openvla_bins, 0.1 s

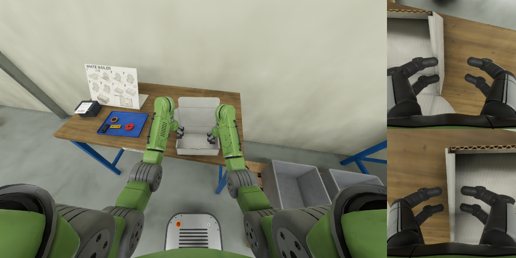R 150 79 809, 0 61 79, -100 -2 1, 30, tips 18 -23 131, 18 23 130, -18 23 130, -18 -23 130. L -125 45 793, 3 60 80, -100 1 4, 48, tips 18 34 134, 18 -30 130, -18 -30 130, -18 34 134. Base. Head 0 52. Camera 727, 0 -62 -79

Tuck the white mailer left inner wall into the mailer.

128 128 128 128 128 128 65 128 128 128 128 128 128 128 128 128 128 128 128 128 128 128 128 128 128 123 128 128 128 128 127 128 128 127 128 128 128 128 128 128 128 128 128
